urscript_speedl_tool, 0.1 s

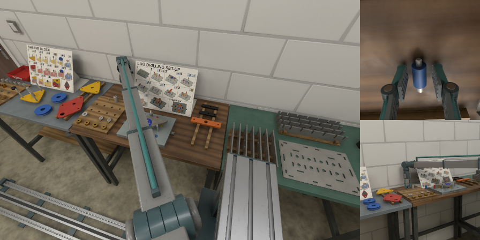R -400 767 1052, -4 99 -11, 95 0 -32, 34. Base. Camera 786, 0 72 70, 100 0 0

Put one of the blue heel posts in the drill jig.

speedl(in_tool([0.000, 0.000, 0.000, 0.00, 0.00, 0.00]), a=5)
rq_move(230)
set_base([0.000, 0.000, 0.00])
